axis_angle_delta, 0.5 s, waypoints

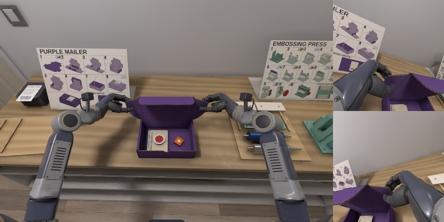R 551 -147 163, 19 84 -50, 98 -21 0, 7, tips 15 35 124, 23 59 125, 6 54 126, -9 40 66, -21 39 59. L 552 146 160, 17 -85 -50, -98 -20 1, 12, tips 15 -32 124, 24 -59 125, 6 -59 125, -10 -40 66, -21 -39 59. Base. Head 0 50. Camera 110 0 658, 64 0 -77, 0 -100 0

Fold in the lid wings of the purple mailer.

right position: -2.4 0.7 -0.1; rotation: -0.02 0.15 -0.99 21.6; gripper: 0.1; thumb: 0.0 0.1 0.0; index: 0.0 -0.9 0.0; middle: 0.0 -0.2 -0.1; ring: 0.0 0.0 0.0; little: 0.0 0.0 0.0
left position: -2.5 -0.7 0.0; rotation: 0.05 0.16 0.99 21.7; gripper: 0.1; thumb: 0.0 -0.8 0.0; index: 0.0 0.8 0.0; middle: 0.0 0.2 0.1; ring: 0.0 0.0 0.0; little: 0.0 0.0 0.1
base: 0.0 0.0 0.0
